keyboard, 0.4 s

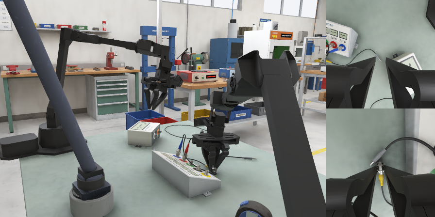R 157 360 753, -9 100 0, -91 -8 -40, 13. L -37 205 914, -22 94 -24, -71 2 71, 18. Camera 373, 0 23 97, 100 -1 0

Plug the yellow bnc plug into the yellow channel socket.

R> a1 r7 s3 k1 x10
